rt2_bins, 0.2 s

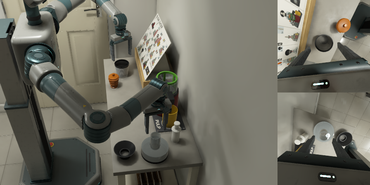R 587 -385 177, 0 0 -100, -99 -13 0, 78. L 491 329 159, 0 0 -100, -89 -46 0, 121. Base. Camera 354 -1388 1242, 11 77 -63, 99 -14 0

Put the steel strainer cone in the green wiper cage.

0 128 128 128 128 128 128 100 128 129 123 128 128 128 14 128 128 128
